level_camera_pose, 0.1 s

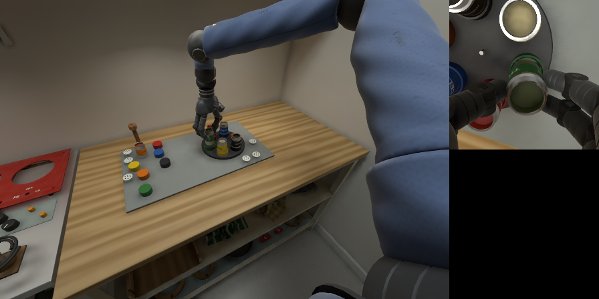R -71 459 676, 0 100 0, -67 0 -74, 33, tips 0 -28 175, 15 28 178, -15 27 177. Base. Camera 1433, 0 64 77, 100 0 0
R482615419500600500433500426033t500500500i500500500m500500500 B500500500

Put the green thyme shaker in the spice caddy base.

R482616419500600500433500426019t500523491i500481494m500482494
